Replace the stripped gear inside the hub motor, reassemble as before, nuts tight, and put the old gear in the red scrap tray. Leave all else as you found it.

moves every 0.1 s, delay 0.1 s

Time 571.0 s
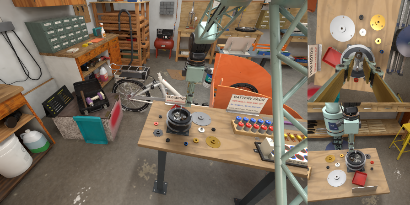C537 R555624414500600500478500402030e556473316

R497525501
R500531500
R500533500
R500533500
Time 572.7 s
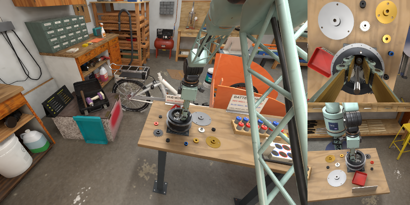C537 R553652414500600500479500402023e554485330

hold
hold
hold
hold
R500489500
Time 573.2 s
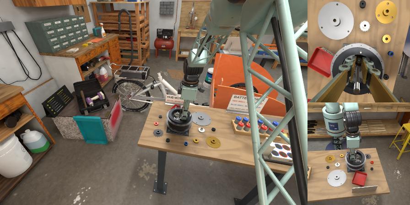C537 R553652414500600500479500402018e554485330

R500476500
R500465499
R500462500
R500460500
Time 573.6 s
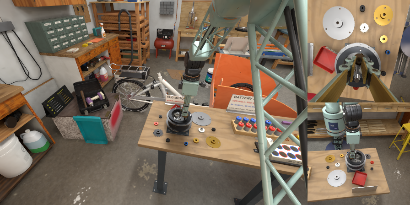C537 R553639414500600501479501402018e554479323

R500460501
R500463500
R500467502
R499476512
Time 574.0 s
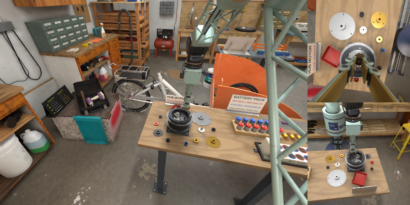C537 R553625414500600500479500402018e554474317

R497487525
R496502542
R495513554
R494526558
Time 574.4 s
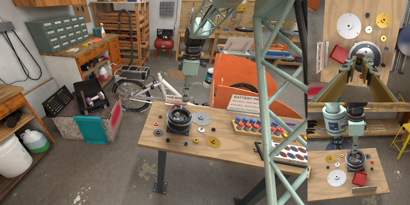C537 R552620427500600499479499402018e554478322

R494536555
R495546547
R496553538
R497556527
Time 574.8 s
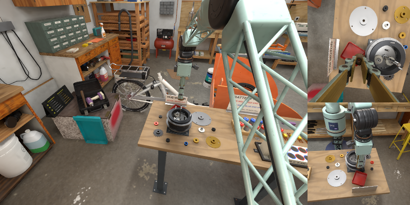C537 R550636449500600497479497402018e553499342

R498554517
R499543509
R499530504
R500514500
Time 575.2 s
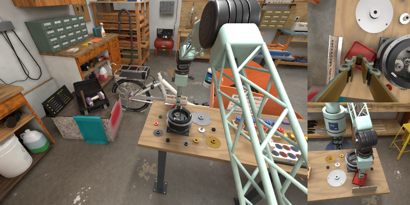C537 R550656455500600499479499402018e552513353

R500505500
hold
hold
hold
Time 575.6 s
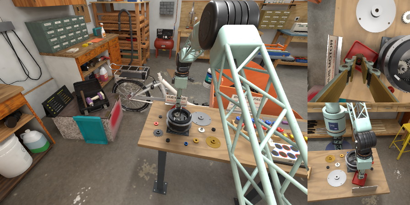C537 R550658455500600500479500402018e552514353

hold
R497505493
R495510488
R496521491
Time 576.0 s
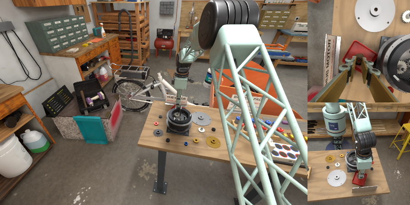C537 R549660453500600500478500402018e552514353

R499528497
R500527500
R500515500
R500504500
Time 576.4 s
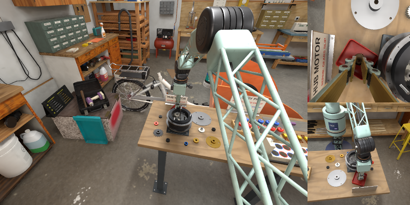C537 R548670452500600499479499402018e551517355

hold
hold
R500501500
R500501500500500500516
hold
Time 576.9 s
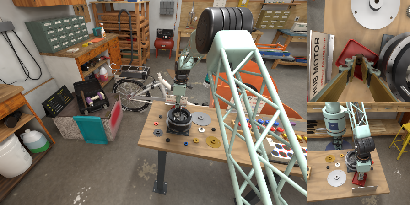C537 R548670452500600500479500402018e551518356

hold
hold
hold
hold
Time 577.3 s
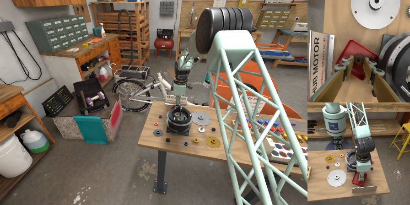C537 R548671452500600500479500402034e551518356

R500498500
R500485500
R500469500
R500452499
R500443499
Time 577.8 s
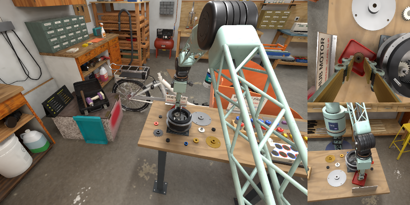C537 R548662452500600500479500402034e551514354

R502438497
R506438494
R513444484
R521453473
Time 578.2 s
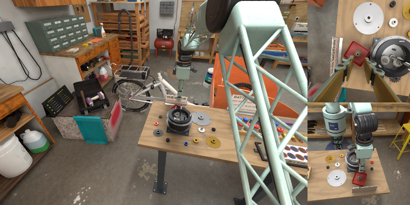C537 R551633448500600501479501402034e553497341

R530470462
R537487454
R540501450
R540509449
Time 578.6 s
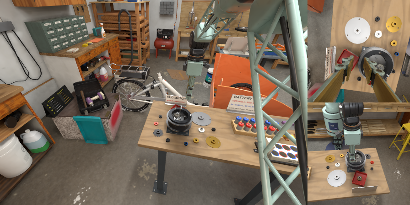C537 R563625433500600502479502402034e558485330

R538519451
R536528454
R530540463
R523550471
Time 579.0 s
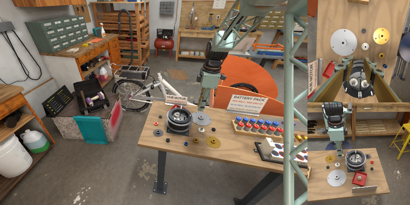C537 R579634412499600502479501402034e567476320

R514555483
R507552492
R502540497
R500526499
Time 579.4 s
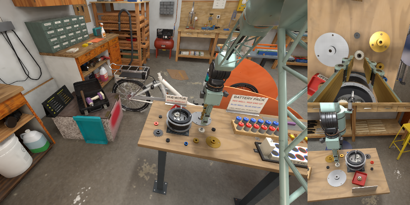C537 R584657406499600500479500402034e572483326

R500511500
hold
hold
hold
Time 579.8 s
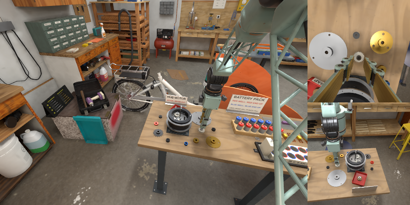C537 R584661406500600500479500402034e573487331

R499511500
R499520500
R499524501
R499519499
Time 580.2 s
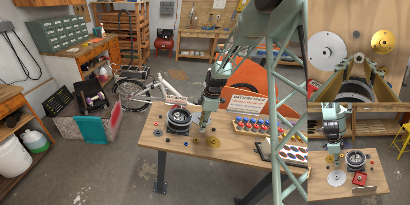C537 R584667406500600500479500402034e573489332

R500512500
R500505500
hold
R500500499500500500466
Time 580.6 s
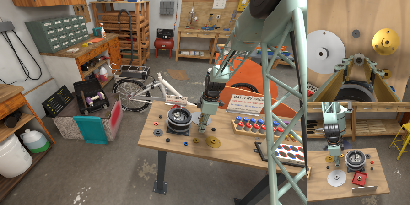C537 R583671406500600500479500402034e573492336

R500501500
hold
hold
hold
